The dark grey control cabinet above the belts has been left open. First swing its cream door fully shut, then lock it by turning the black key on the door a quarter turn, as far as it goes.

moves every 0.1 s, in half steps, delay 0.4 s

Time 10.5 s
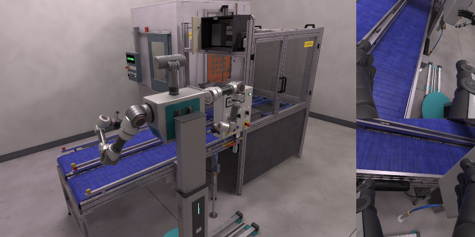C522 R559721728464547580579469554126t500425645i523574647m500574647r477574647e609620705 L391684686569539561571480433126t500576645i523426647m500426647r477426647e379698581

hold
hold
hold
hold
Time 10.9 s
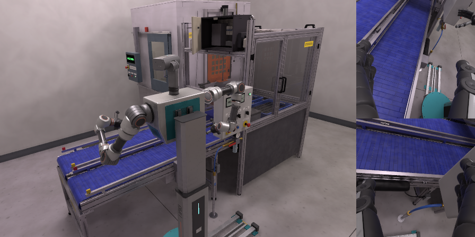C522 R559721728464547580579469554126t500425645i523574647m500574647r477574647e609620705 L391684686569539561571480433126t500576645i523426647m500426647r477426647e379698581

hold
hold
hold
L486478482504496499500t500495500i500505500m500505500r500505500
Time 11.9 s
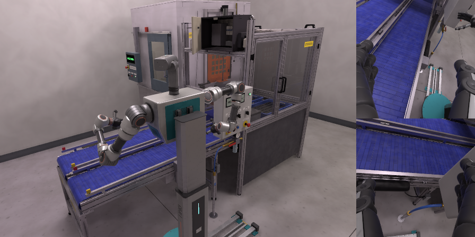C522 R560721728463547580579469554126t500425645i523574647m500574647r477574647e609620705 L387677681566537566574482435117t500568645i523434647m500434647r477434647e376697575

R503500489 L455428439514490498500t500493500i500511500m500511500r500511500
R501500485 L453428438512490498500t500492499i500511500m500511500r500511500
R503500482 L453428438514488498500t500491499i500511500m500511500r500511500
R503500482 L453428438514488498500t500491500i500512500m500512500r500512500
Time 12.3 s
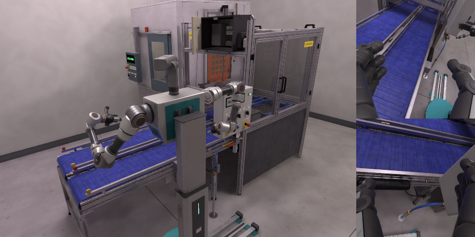C522 R560721725464547580578469554126t500425645i523574647m500574647r477574647e610620705 L376661667560529575580487441095t500560646i523447647m500447647r477447647e373694565

R503500482 L454428437512488498500t500490500i500512500m500512500r500512500
R504500480 L454428437512488498500t500490500i500506500m500506500r500506500
R504500480 L455428439514488498500t500490500i500506500m500506500r500506500
R504500480 L453428439514488498500t500490500i500504500m500504500r500504500e484484490
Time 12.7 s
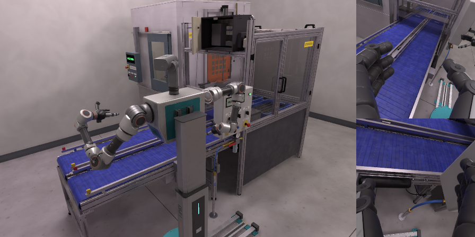C522 R561721722464547580578469554126t500425645i523574647m500574647r477574647e610621704 L366645653553521582585492448073t500551645i523460647m500460647r477460647e370691558

R503500478 L453428438514488498500t500488500
R503500476 L453430439514488498500t500497499i500503499m500503499r500503499
R503500478 L453430439512488498500t500490498i500506499m500506499r500506499
R505500477 L454428437512488498500t500496500i500501500m500501500r500501500
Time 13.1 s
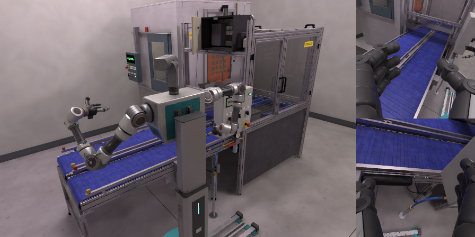C522 R561721717464547580579469554126t500425645i523574647m500574647r477574647e611623703 L356628639545512589589496455054t500541645i523469647m500469647r477469647e366686553

R505500475 L454426437513488500500t500493499i500502500m500502500r500502500
R503502476 L453428439514488498500t500499500i500497500m500497500r500497500
R503502478 L453428439514488498500i500498500m500498500r500498500
R503500478 L453428439512486498500
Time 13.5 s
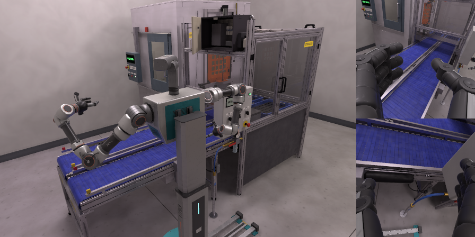C522 R562721712464547580578469554126t500425645i523574647m500574647r477574647e612625702 L345612626536503593593498464040t500532644i523474646m500474646r477474646e362680549

R503500478 L455428439514486498500
R503500478 L455428439515488500500
R503500478 L453428439513488500500
R504500480 L453428438512486498500
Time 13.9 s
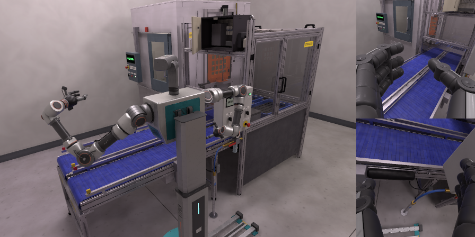C522 R563721707464547580578469554126t500425645i523574647m500574647r477574647e613627701 L334596612528493596596500472039t500529644i523473646m500473646r477473646e356672546

R505500482 L454428437514486498500
R503500482 L455428439514486498500
R503500482 L453428439514486498500
R503500484 L453428439514486498500
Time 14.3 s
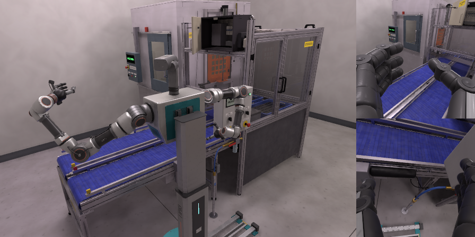C522 R564721702464547580579469554126t500425645i523574647m500574647r477574647e614629699 L324580598519484597598502481039t500529644i523473646m500473646r477473646e352661542

R502500487 L453428439514486498500
R502500487 L454428441512486498500
R503500489 L453428439512486498500
R501500491 L453428439514486498500
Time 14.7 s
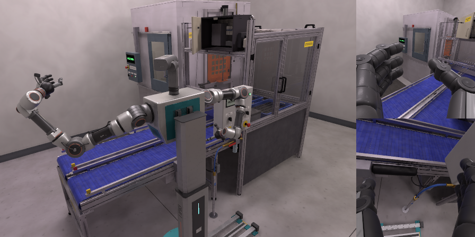C522 R565721698464547580579469554126t500425645i523574647m500574647r477574647e615631698 L313563584509474596600502491039t500529644i523473646m500473646r477473646e349649537

R500500494 L456432443514488498500
R501500496 L464444453512488498500
R501500497 L470458466508490499500
L482476485
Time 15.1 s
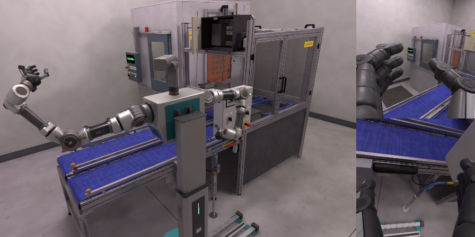C522 R565721696464547580579469554126t500425645i523574647m500574647r477574647e615632697 L303547570500465594600501500039t500529644i523473646m500473646r477473646e348634530

L492492496502498499500
hold
hold
hold
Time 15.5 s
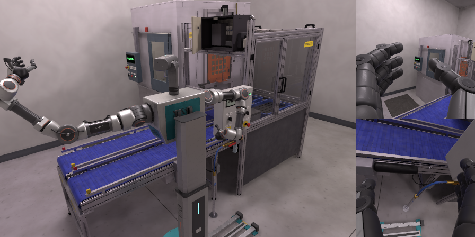C522 R565721695464547580579469554126t500425645i523574647m500574647r477574647e615632696 L296536560494459591600501507039t500529644i523473646m500473646r477473646e350624524

hold
B500499498
B500495493
R500502500 B500488485
